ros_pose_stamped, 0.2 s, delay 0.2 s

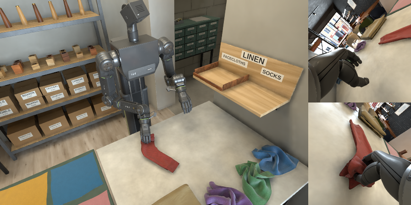R 361 -116 14, 0 0 -100, 93 -38 1, 13, tips 14 31 102, 17 55 104, 3 57 104, -10 56 102, -23 57 92. L 402 135 171, 25 0 -97, -91 34 -24, 44, tips 12 -11 104, 18 -67 105, 4 -68 105, -11 -68 102, -23 -70 91. Base. Camera 1139 -428 907, -73 35 -58, 48 87 -8
right_pose: {position: {x: 0.3608, y: -0.1160, z: 0.0139}, orientation: {x: 0.831, y: 0.557, z: 0.001, w: 0.003}}
right_gripper: {position: 0.0127}
right_thumb: {thumb_x: 0.0136, thumb_y: 0.0309, thumb_z: 0.1019}
right_index: {index_x: 0.0174, index_y: 0.0554, index_z: 0.1041}
right_middle: {middle_x: 0.0031, middle_y: 0.0570, middle_z: 0.1042}
right_ring: {ring_x: -0.0104, ring_y: 0.0559, ring_z: 0.1019}
right_little: {little_x: -0.0231, little_y: 0.0573, little_z: 0.0920}
left_pose: {position: {x: 0.4019, y: 0.1347, z: 0.1715}, orientation: {x: -0.571, y: 0.811, z: -0.073, w: 0.105}}
left_gripper: {position: 0.0436}
left_thumb: {thumb_x: 0.0123, thumb_y: -0.0113, thumb_z: 0.1043}
left_index: {index_x: 0.0178, index_y: -0.0674, index_z: 0.1050}
left_middle: {middle_x: 0.0036, middle_y: -0.0676, middle_z: 0.1049}
left_ring: {ring_x: -0.0106, ring_y: -0.0680, ring_z: 0.1023}
left_little: {little_x: -0.0232, little_y: -0.0695, little_z: 0.0913}
base: {forward: 0.0000, left: 0.0000, turn_left: 0.000}

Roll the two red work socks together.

right_pose: {position: {x: 0.3570, y: -0.1148, z: 0.0108}, orientation: {x: 0.831, y: 0.557, z: -0.002, w: 0.001}}
right_gripper: {position: 0.0000}
right_thumb: {thumb_x: 0.0135, thumb_y: 0.0363, thumb_z: 0.1009}
right_index: {index_x: 0.0174, index_y: 0.0490, index_z: 0.1035}
right_middle: {middle_x: 0.0031, middle_y: 0.0518, middle_z: 0.1040}
right_ring: {ring_x: -0.0104, ring_y: 0.0506, ring_z: 0.1019}
right_little: {little_x: -0.0231, little_y: 0.0530, little_z: 0.0920}
left_pose: {position: {x: 0.4018, y: 0.1348, z: 0.1715}, orientation: {x: -0.571, y: 0.811, z: -0.073, w: 0.105}}
left_gripper: {position: 0.0439}
left_thumb: {thumb_x: 0.0124, thumb_y: -0.0111, thumb_z: 0.1043}
left_index: {index_x: 0.0178, index_y: -0.0676, index_z: 0.1050}
left_middle: {middle_x: 0.0037, middle_y: -0.0677, middle_z: 0.1050}
left_ring: {ring_x: -0.0106, ring_y: -0.0682, ring_z: 0.1023}
left_little: {little_x: -0.0232, little_y: -0.0697, little_z: 0.0913}
base: {forward: 0.0001, left: 0.0000, turn_left: 0.000}
